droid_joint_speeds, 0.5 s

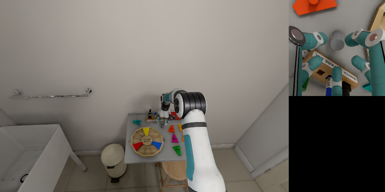R joints -2 52 79 0 49 -78, 695 18 859, 0 0 -100, 19 98 0, 52, tips 0 -36 146, 31 -10 146, 20 27 146, -19 27 146, -32 -10 146. Torso joints 691. Base. Camera 31 186 1651, 79 -1 -61, -1 -100 0

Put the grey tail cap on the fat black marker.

[0.00, 0.06, -0.02, 0.00, -0.04, -0.06, 0.69, 0.000, 0.007, 0.000, -0.007, 0.002, 0.000, -0.006, -0.007, 0.000, 0.002, -0.004, 0.000, 0.005, 0.002, -0.001, 0.000, 0.000, 0.000, 0.000]
